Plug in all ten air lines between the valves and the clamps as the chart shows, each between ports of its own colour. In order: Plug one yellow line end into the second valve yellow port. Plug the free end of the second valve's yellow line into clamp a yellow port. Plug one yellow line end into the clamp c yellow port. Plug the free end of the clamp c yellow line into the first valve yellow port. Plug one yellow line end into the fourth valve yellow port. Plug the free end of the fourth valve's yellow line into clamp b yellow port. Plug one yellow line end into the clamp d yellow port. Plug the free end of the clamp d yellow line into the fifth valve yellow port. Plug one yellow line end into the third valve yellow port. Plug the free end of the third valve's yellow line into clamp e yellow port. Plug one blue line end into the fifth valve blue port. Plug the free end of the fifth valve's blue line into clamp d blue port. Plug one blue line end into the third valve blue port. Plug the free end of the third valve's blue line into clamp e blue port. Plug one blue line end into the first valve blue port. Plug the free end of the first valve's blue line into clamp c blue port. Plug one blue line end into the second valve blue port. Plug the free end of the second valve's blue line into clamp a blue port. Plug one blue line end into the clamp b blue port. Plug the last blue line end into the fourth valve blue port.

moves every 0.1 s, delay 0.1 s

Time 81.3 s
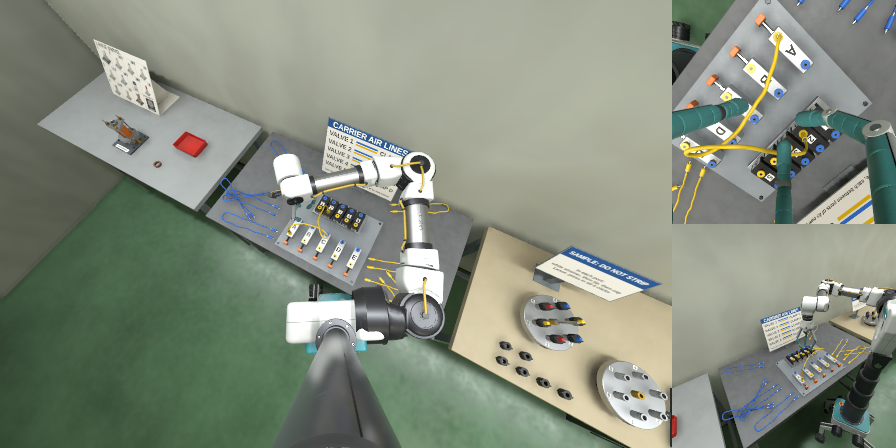C568 R470714356501600503532497595045t500453700i517510700m483510700e561643349 E498569

R561501514496522501500
R561501514496523501500e561501483
R561501514496523502500e559503480
R561501514496523502500e559502476
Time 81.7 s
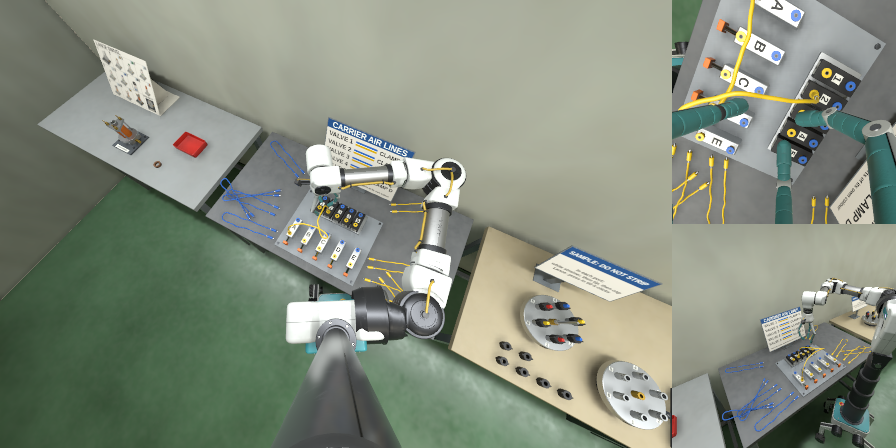C568 R488715360499600499553502585045t500453700i517510700m483510700e576645346 E498569

R561501514497523502500
R562501514497522502500
R562500513497522503500
R562501513497523503500
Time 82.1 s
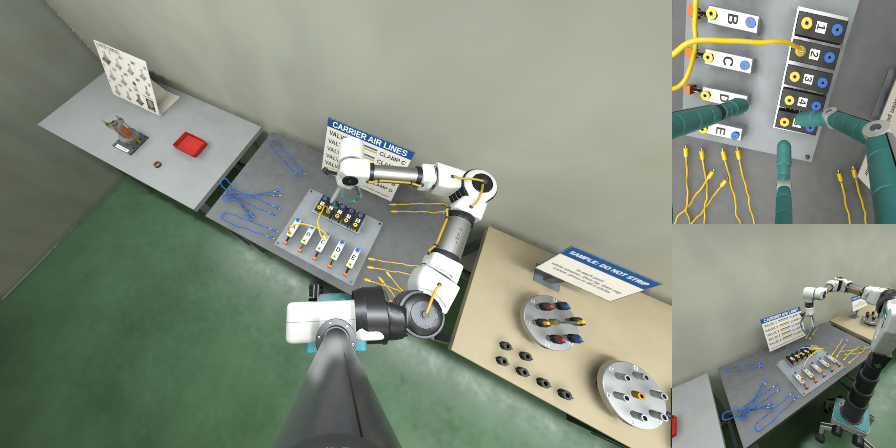C568 R512715366494600495576508565045t500453700i517510700m483510700e601646334 E498569

R562501513497523503500
R562501514498523503500
R562501514498522503500e540502461
R562501513498522503500
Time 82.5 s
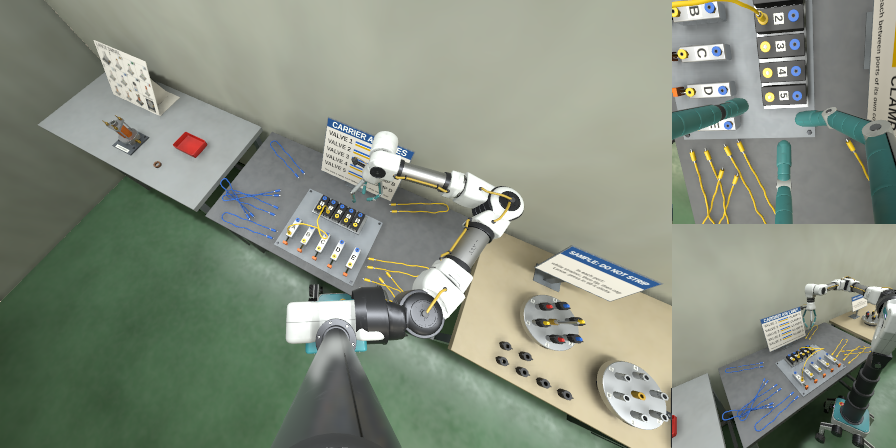C568 R530716371489599495589513544045t500453700i517510700m483510700e612648325 E498569

R561501512499522504500
R561501513499523504500
R562501512499523504500
R562501513499523504500
